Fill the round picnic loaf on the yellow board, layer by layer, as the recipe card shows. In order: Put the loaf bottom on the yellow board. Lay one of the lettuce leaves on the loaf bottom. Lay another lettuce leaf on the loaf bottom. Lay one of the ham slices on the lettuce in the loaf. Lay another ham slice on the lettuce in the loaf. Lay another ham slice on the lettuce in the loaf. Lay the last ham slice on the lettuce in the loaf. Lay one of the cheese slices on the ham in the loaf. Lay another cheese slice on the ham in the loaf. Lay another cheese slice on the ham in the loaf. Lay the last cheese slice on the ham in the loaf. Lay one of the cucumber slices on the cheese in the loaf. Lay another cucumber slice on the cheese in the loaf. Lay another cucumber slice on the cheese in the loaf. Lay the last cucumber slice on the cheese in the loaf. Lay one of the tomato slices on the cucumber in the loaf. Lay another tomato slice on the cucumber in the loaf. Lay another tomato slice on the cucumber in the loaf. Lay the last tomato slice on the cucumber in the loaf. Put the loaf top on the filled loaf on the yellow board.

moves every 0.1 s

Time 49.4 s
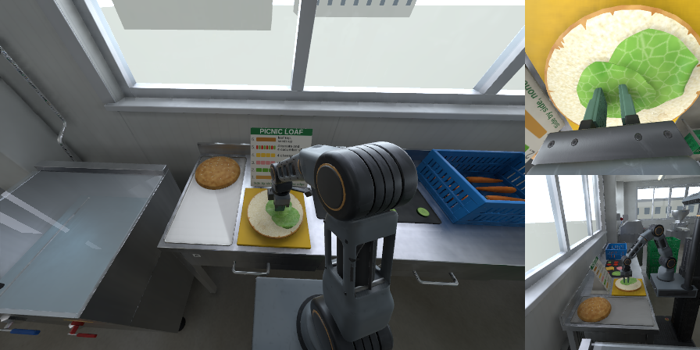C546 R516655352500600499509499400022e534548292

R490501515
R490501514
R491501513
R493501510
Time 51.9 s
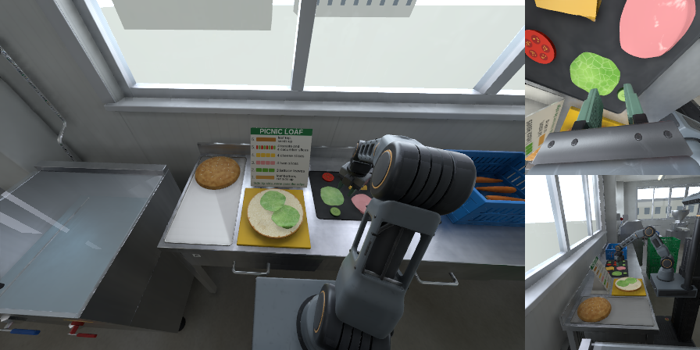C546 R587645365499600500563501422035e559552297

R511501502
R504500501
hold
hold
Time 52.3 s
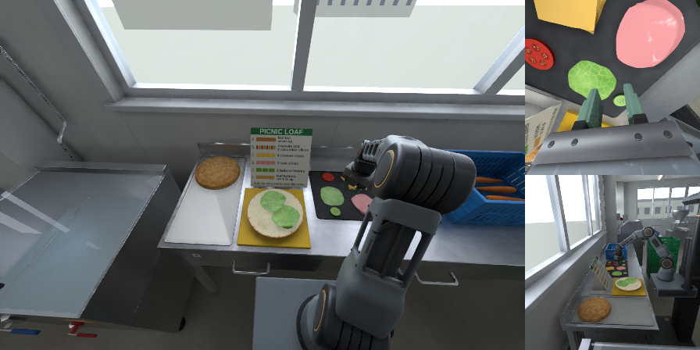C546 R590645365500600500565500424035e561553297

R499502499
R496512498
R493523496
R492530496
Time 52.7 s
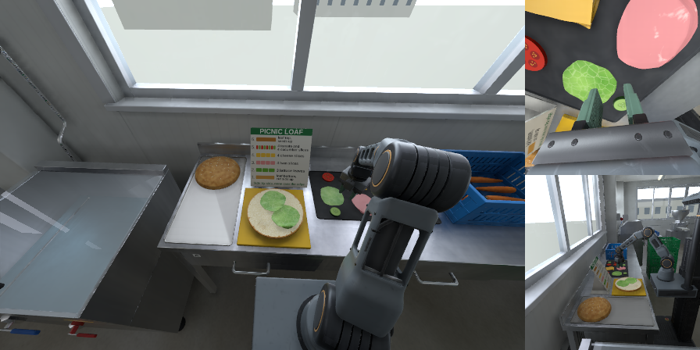C546 R588652364500600500565500424035e561554299

R494531497
R496529498
R498523499
R499514499
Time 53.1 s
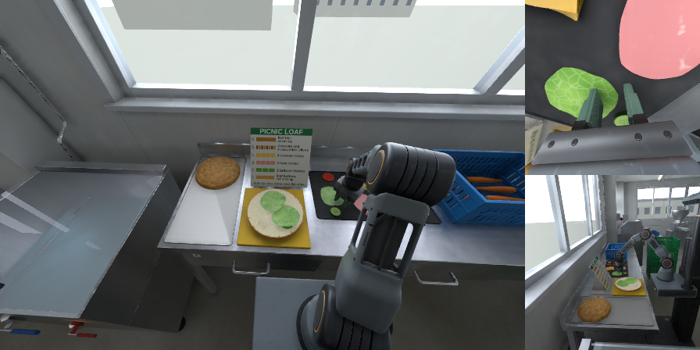C546 R586663363500600500565500424035e562558303

R500506500
R500504500
R500503500
hold
hold
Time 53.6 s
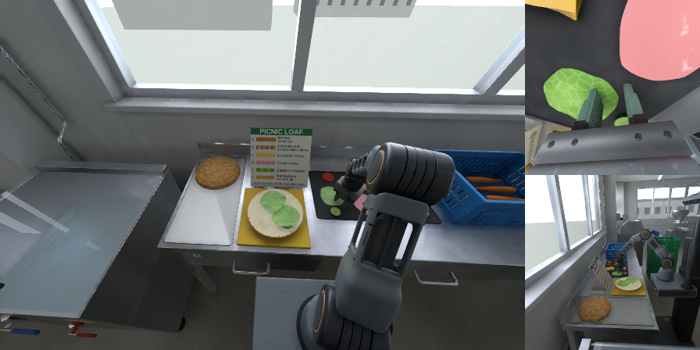C546 R586663363499600500565501424035e562558304

R500503501499500500489
R498503503
R496503504500500499478
R495502505
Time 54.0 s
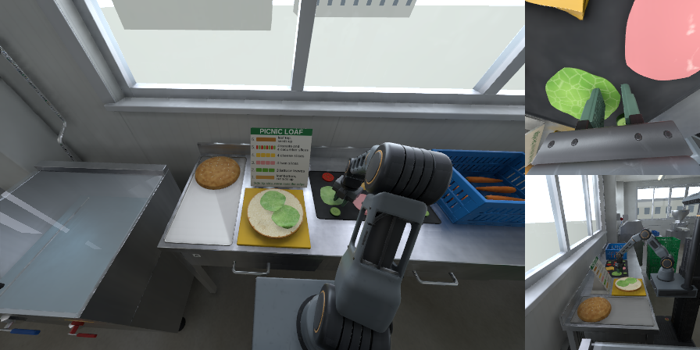C546 R585663365500600501565501424024e562558304

R496502504499500500477
R497503504
R497503503
hold
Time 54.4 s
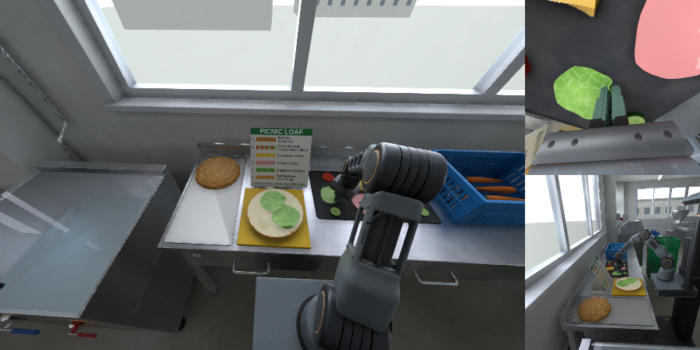C546 R584663366500600500565500424004e561559306

hold
hold
R497489500
R494476499
R490460498
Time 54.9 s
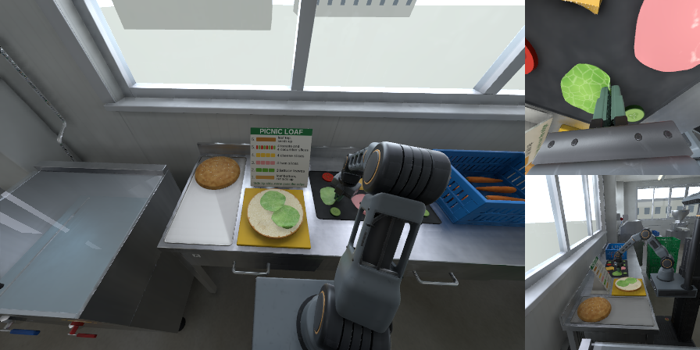C546 R583658366500600500565500424003e560557303

R485449498
R474450498500503500500
R462458499500507500500
R448471499500511500500
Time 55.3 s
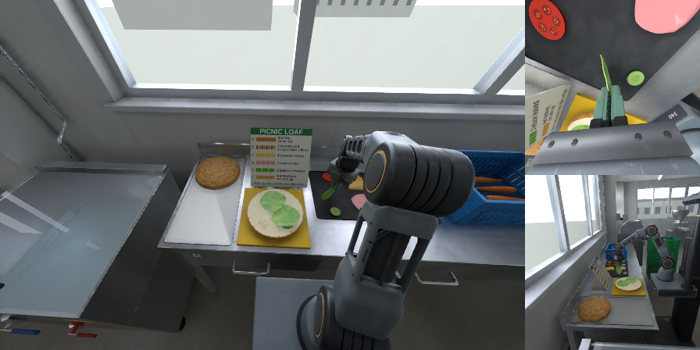C546 R574640365500600500562500422003e552549292

R437485499500514501500
R433492499499515501500
R432493500499515501500
R432493500500516501500
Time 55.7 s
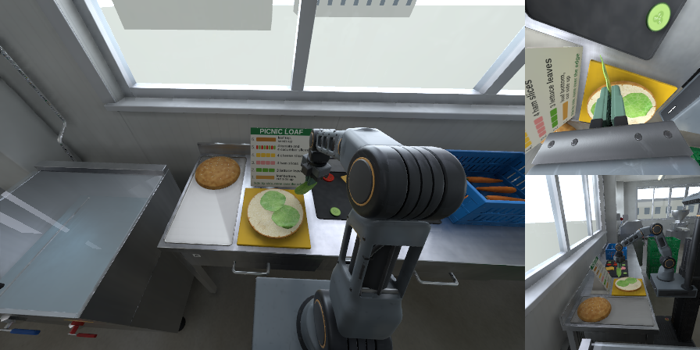C546 R543632365500600500542500409003e543546288

R432493499500516501500
R431493499500515501500
R432494498500515501500
R441499489500514501500
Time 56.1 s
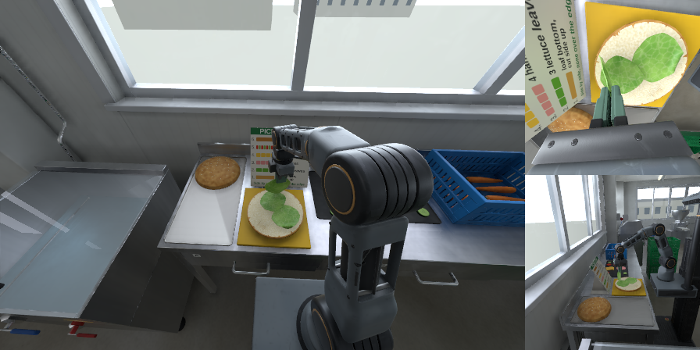C546 R513629364500600500520500402003e535547288

R453505478500511501500
R475514469500506501500
R494522463
R503526461
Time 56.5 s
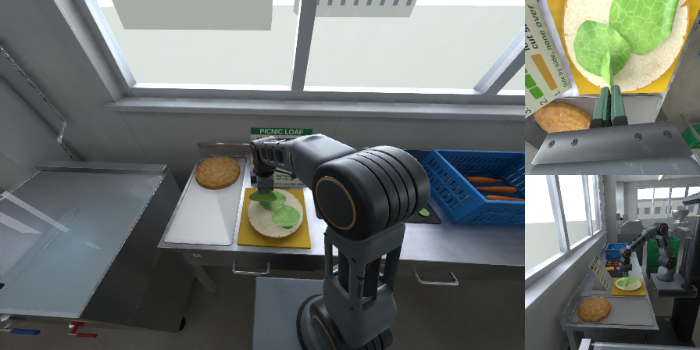C546 R501635351500600500510500400003e532545283

R503527463
R503528465
R503527466
R503522471
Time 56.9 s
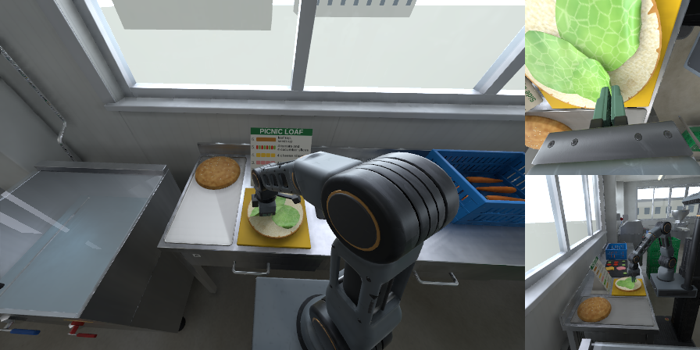C546 R503647335500600500510500401003e533543277

R502516478
R501508489
hold
R500500500
hold
R500500500500500500532
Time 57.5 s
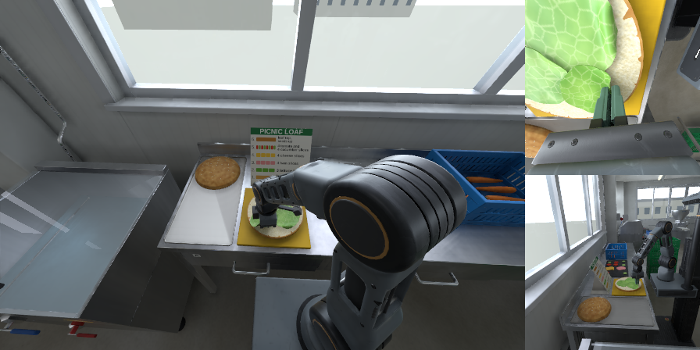C546 R503651329499600500510500400003e533543276

hold
hold
hold
hold
hold
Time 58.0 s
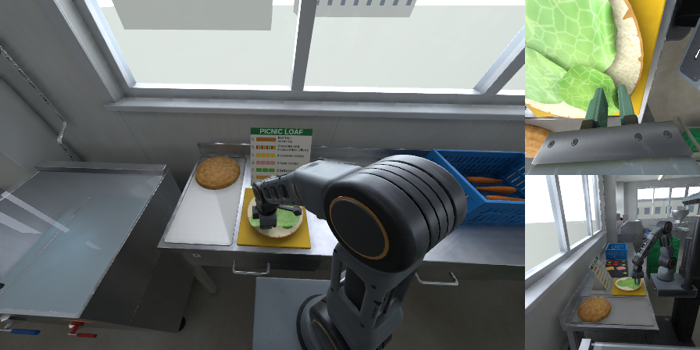C546 R503651329500600500510500400024e533543276

hold
hold
hold
hold
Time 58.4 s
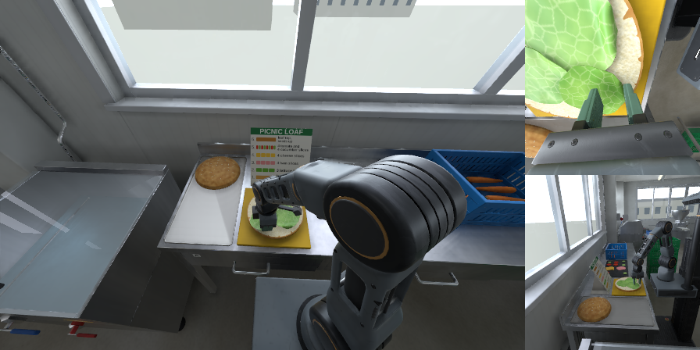C546 R503651329500600500510500400035e533543276

R502488501
R508476502
R529478506500497500500
R550487511500493500500
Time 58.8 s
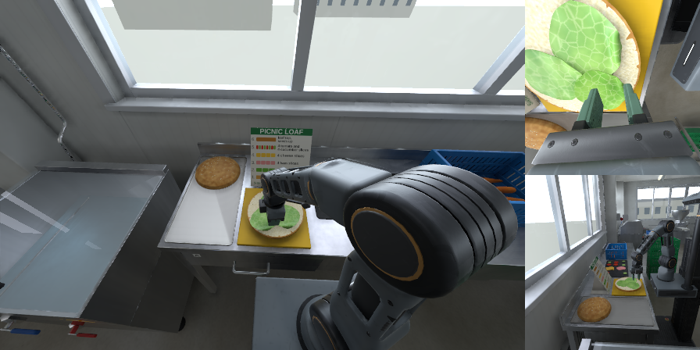C546 R512644332499600500513500401035e537541271

R562494514500490499500
R565498514500488499500
R565500514500487499500
R566501515500487499500
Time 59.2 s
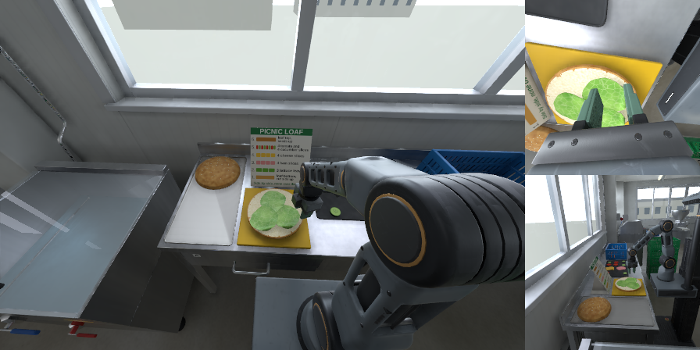C546 R540642338499600500531501405035e542541270

R566501515500487499500
R566501514500487499500
R565501514500487499500
R566501515500486499500
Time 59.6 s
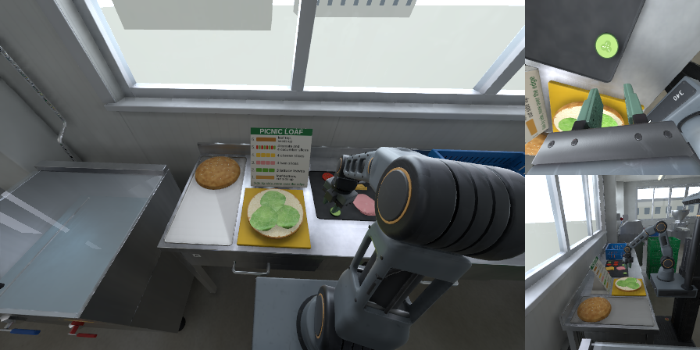C546 R568642345498600500549501413035e548543277

R566500515500486498500
R566500514501487498500
R566501515501487499500
R566501515500487499500
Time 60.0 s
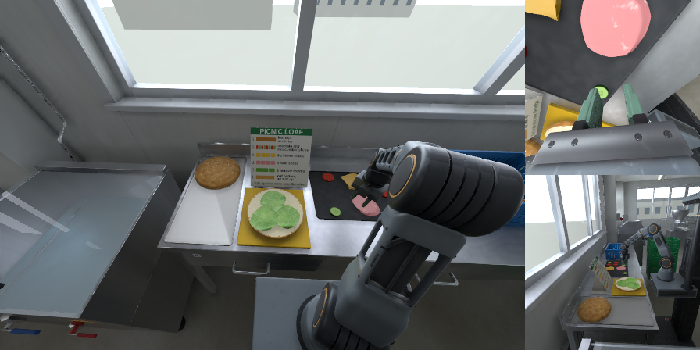C546 R597642351498600501565502424035e559547287

R563501514500487499500
R558501513500488499500
R545501510500491499500
R530501507500494499500
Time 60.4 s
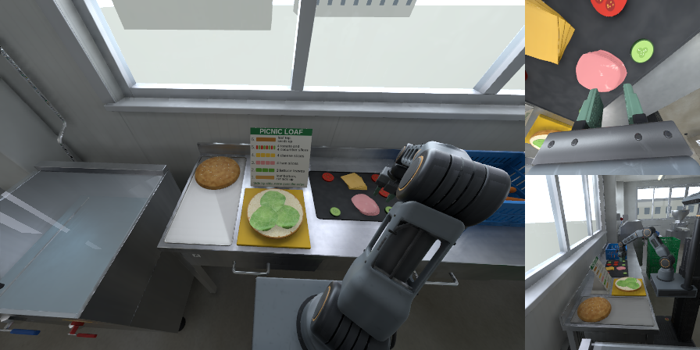C546 R618642356499600500576501435035e571555295

R515501503
R505501501
hold
hold
R499507499
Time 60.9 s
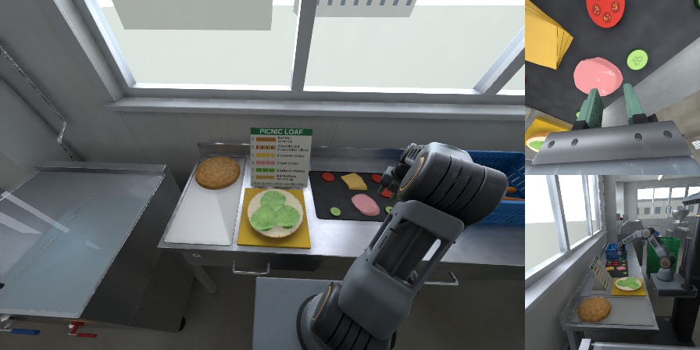C546 R621643357499600501577501436035e574557296

R497518497
R496528495
R497532495
R498530497
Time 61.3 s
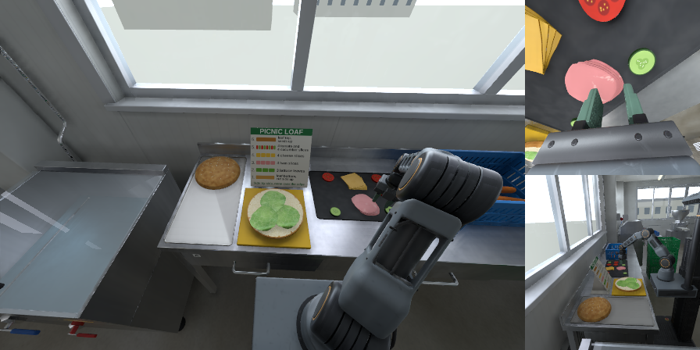C546 R620653355499600500577501436035e575559298

R499526499
R499519500
R499510499
R500504499
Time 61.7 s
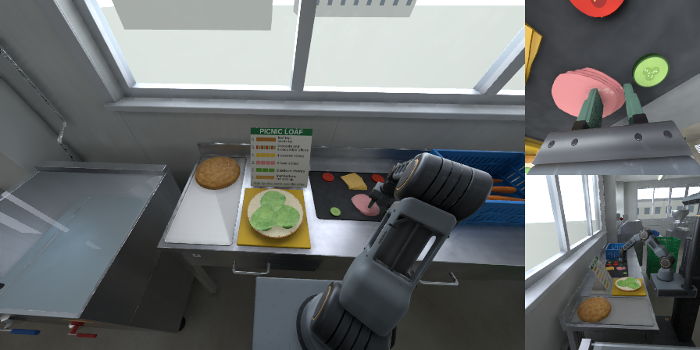C546 R619662355499600500577501436035e577562300

R500502500
hold
R500502500
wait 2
R499502501500500500488
R497502502
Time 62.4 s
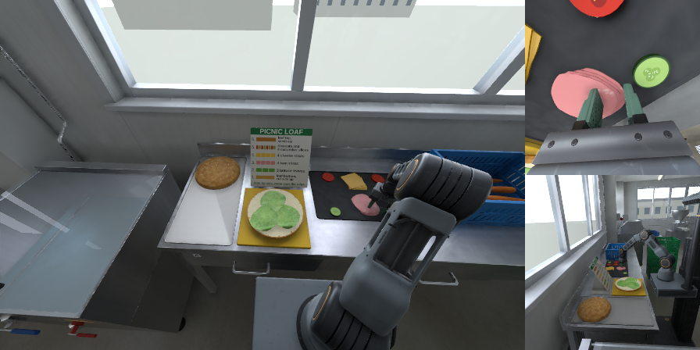C546 R619662355499600501577501436035e577562300

R495502503499500500478
R494502504
R495502504500500500478
R496502503
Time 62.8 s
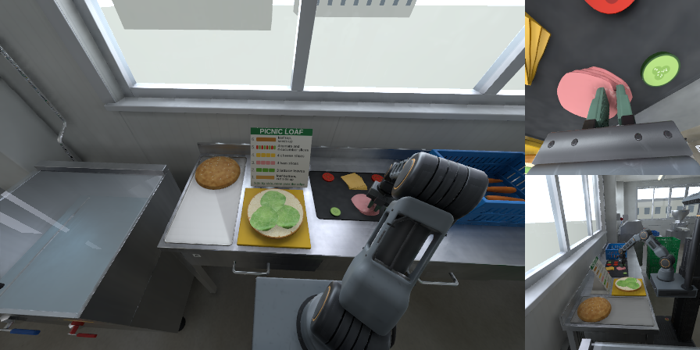C546 R617662356499600501577501436011e577562301

R497502502
R499502501499500500497
hold
hold
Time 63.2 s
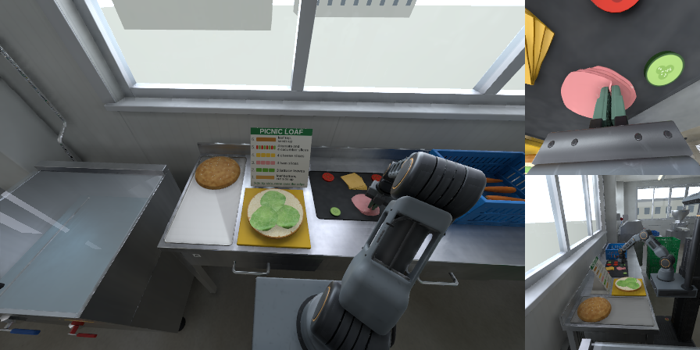C546 R616662357499600500577501436003e576562302

R497490500
R494479500
R490464499500500500508
R485454499500501500500
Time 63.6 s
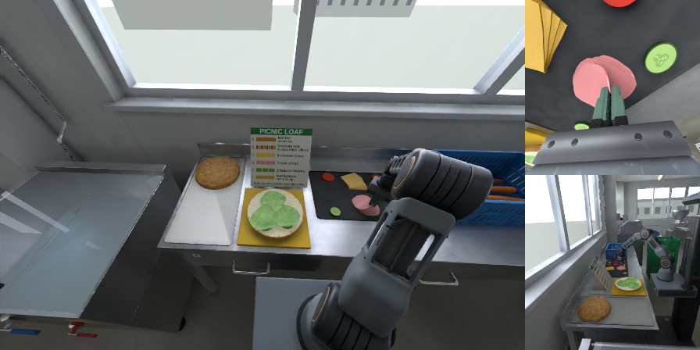C546 R614653357499600500577501436003e573558298

R475454500500503500500
R463461501500507500500
R450475503500511500500
R441487504500514501500
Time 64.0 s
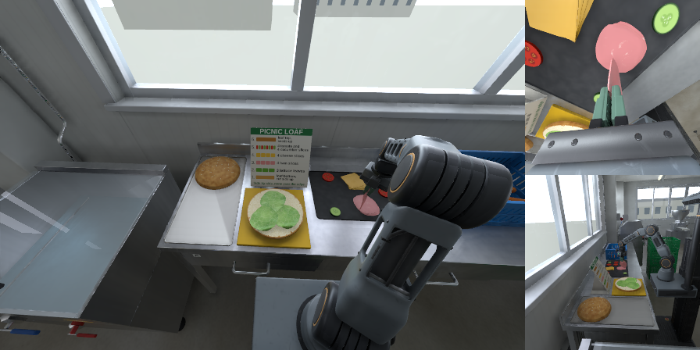C546 R598637357500600501570501429003e561549290

R437493504500516501500
R436494504500517501500
R436495504500517501500
R437495504500516501500
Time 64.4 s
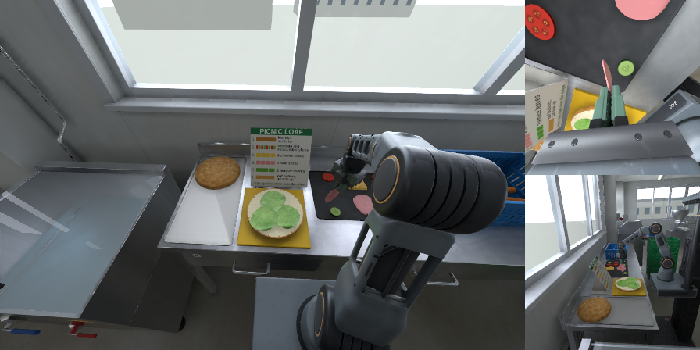C546 R571634359500600501550501414003e551545285

R436495504500516501500
R435495504500516501500
R436495504500516501500
R437495503501516501500
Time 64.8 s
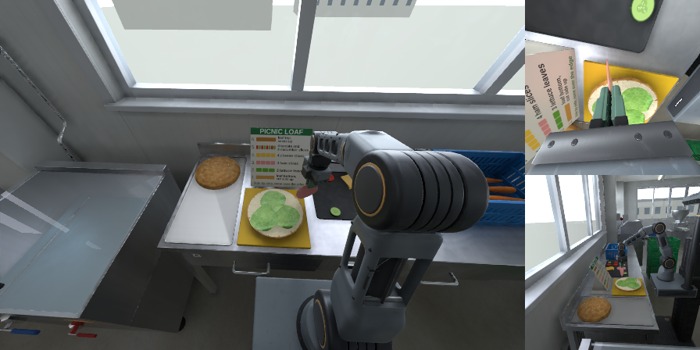C546 R543631360500600501529500404003e543544283

R439498498501515501500
R446502491500513501500
R468510477500509501500
R491519465
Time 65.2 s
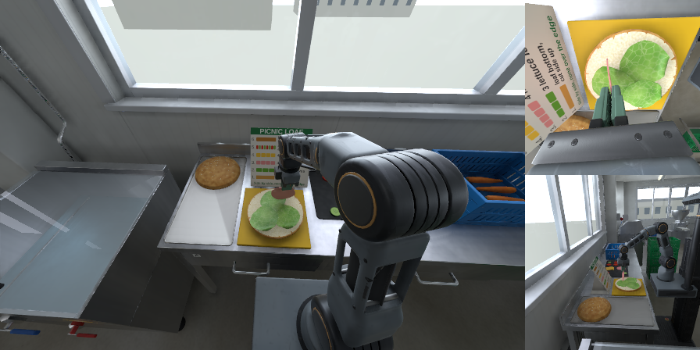C546 R522633355501600501510501401003e538543280

R502524463
R503526466
R502527468
R503526468
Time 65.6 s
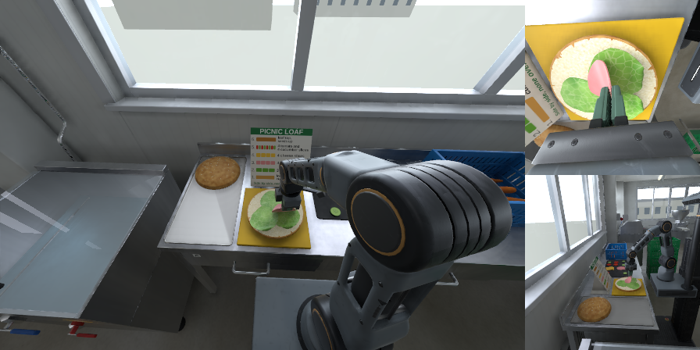C546 R523644339500600501510501400003e539542274

R502521474
R501515482
R501508491
R501502497
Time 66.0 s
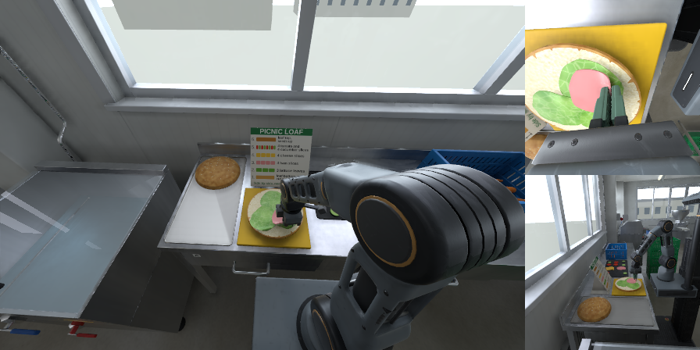C546 R523651331500600501510501400003e539541272

hold
hold
R500500500500500500530
hold
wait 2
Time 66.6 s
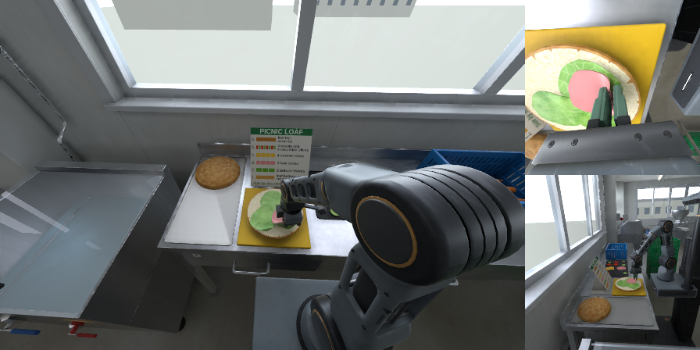C546 R523651331500600501510501400012e539541272

hold
hold
hold
hold
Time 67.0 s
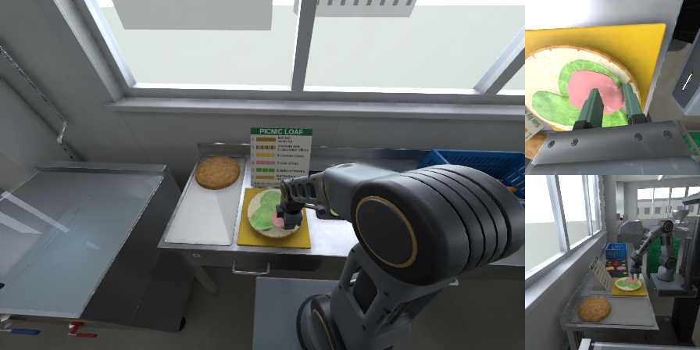C546 R523651331500600501510501400033e539541272

hold
hold
R502488500
R507478502
R527482506500497500500
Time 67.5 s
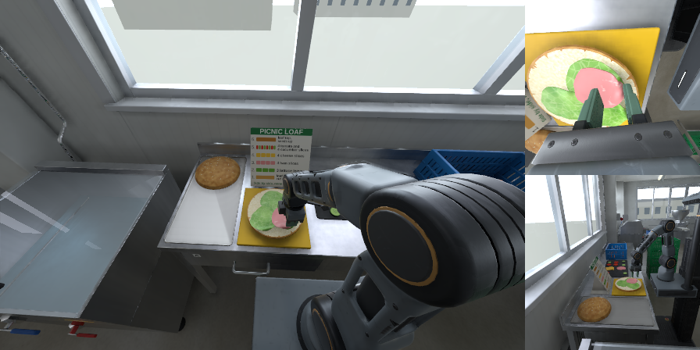C546 R526645332500600502510502401033e541541268

R548492512500493500500
R559497514500491500500
R562499514500489499500
R563500514500488499500
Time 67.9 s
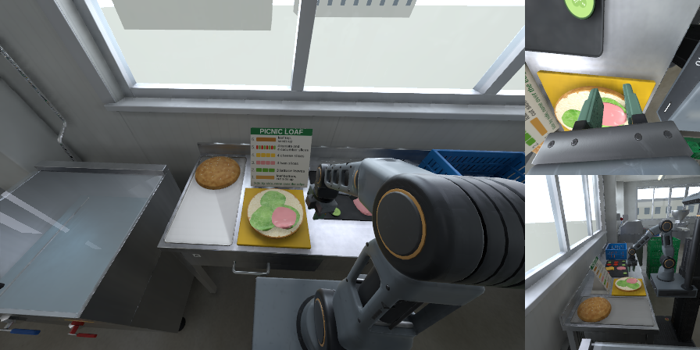C546 R548643337499600502523502403033e544541270

R562501515500488499500
R563501515500489499500
R563500515500489499500
R563500515500488499500
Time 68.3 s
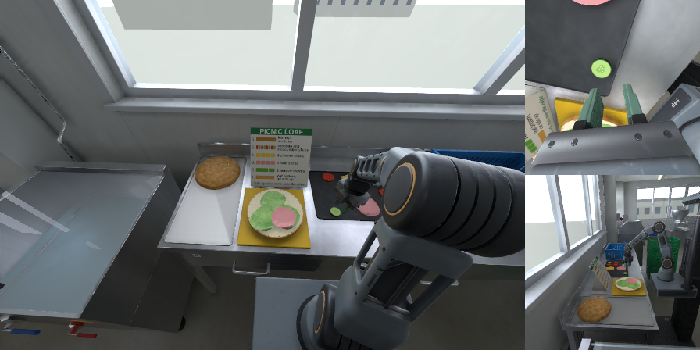C546 R578643344498600501541502409033e552543279

R563501514500488498500
R563501514500488498500
R562501515500489499500
R560501514500489499500
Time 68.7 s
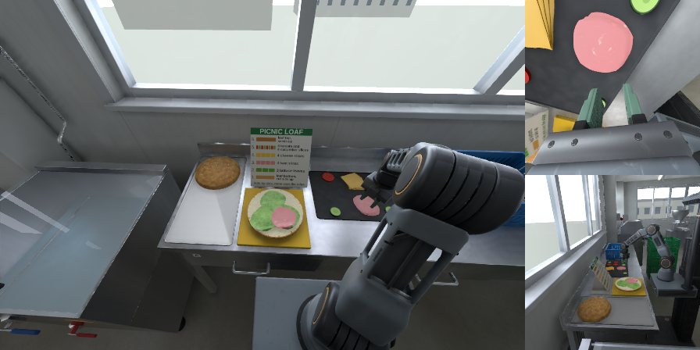C546 R606644351499600501556502417033e564549289

R555501513500490499500
R542500510500492499500
R528500507500495499500
R513501504500497499500
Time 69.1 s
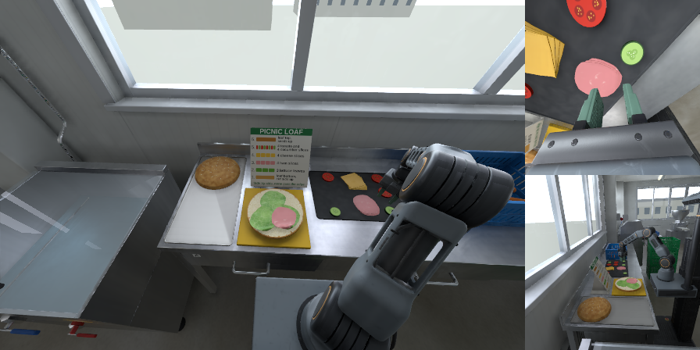C546 R622644355499600501565502424033e574556295

R504501501
R500500500500500500500
R500500500
R500502500500499500500
R498511499500495500500
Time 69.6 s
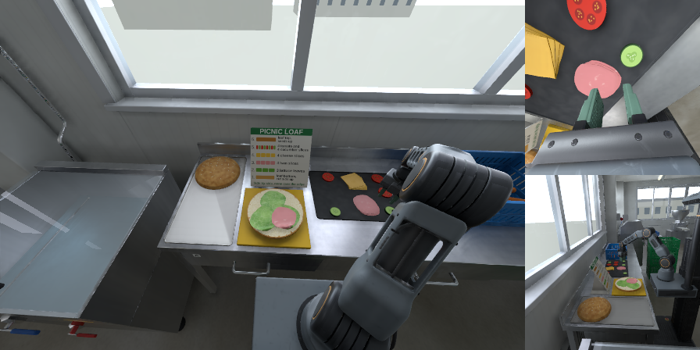C546 R622644355499600501565502424033e574557295

R495521498500491500500
R494529497500490500500
R495532497500490500500
R497530498500493500500
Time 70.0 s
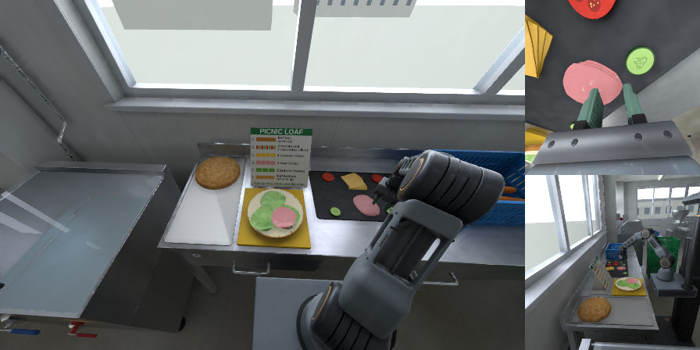C546 R620656354499600501576502435033e576559298

R498525500
R499515500
R500507500
R500503500
